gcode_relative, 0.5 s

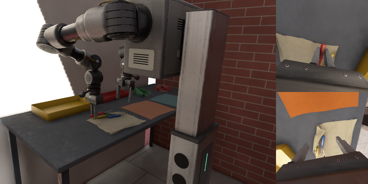R 399 -109 111, 0 14 -99, -100 0 0, 91. L 422 98 53, 0 0 -100, 99 -10 0, 16. Base. Camera -392 718 448, 62 -75 -25, -76 -64 4

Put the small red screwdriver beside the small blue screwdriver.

T2 G91 G1 X-13.8 Y-34.6 Z-12.4 A0.0 B0.3 C-3.7 S11.0
